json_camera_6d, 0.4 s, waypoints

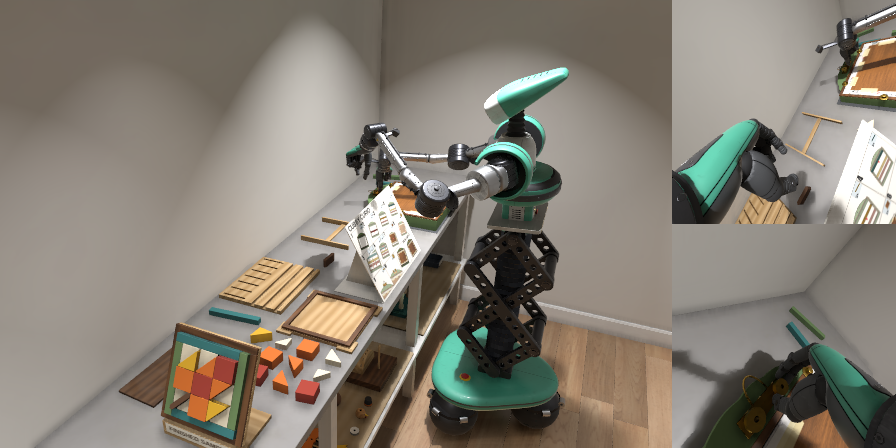R 212 -178 2709, 0 90 43, 8 -43 90, 20, tips 14 29 124, 24 65 125, 7 64 125, -10 41 58, -22 41 53. L 95 -187 2095, 0 90 44, 52 37 -77, 20, tips 15 -22 124, 15 -71 125, 6 -43 74, -10 -41 66, -21 -39 60. Base. Camera 1089, 0 -90 -43
{"right": {"position": [0.212, -0.178, 2.709], "rotation": [-0.997, -0.031, 0.072, 0.079, -0.426, 0.901], "gripper": 0.020, "thumb": [0.014, 0.029, 0.124], "index": [0.024, 0.065, 0.125], "middle": [0.007, 0.064, 0.125], "ring": [-0.010, 0.041, 0.058], "little": [-0.022, 0.041, 0.053]}, "left": {"position": [0.095, -0.187, 2.095], "rotation": [0.857, -0.228, 0.463, 0.516, 0.371, -0.772], "gripper": 0.020, "thumb": [0.015, -0.022, 0.124], "index": [0.015, -0.071, 0.125], "middle": [0.006, -0.043, 0.074], "ring": [-0.010, -0.041, 0.066], "little": [-0.021, -0.039, 0.060]}, "base": [0.000, 0.000, 0.000]}

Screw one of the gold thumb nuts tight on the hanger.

{"right": {"position": [0.214, -0.177, 2.710], "rotation": [-0.727, 0.297, -0.619, -0.687, -0.307, 0.659], "gripper": 0.024, "thumb": [0.014, 0.028, 0.124], "index": [0.024, 0.068, 0.126], "middle": [0.007, 0.066, 0.125], "ring": [-0.010, 0.041, 0.058], "little": [-0.022, 0.041, 0.053]}, "left": {"position": [0.096, -0.188, 2.096], "rotation": [0.857, -0.228, 0.463, 0.516, 0.370, -0.772], "gripper": 0.020, "thumb": [0.015, -0.023, 0.124], "index": [0.015, -0.072, 0.125], "middle": [0.006, -0.044, 0.074], "ring": [-0.010, -0.041, 0.065], "little": [-0.021, -0.039, 0.060]}, "base": [0.000, 0.000, 0.000]}
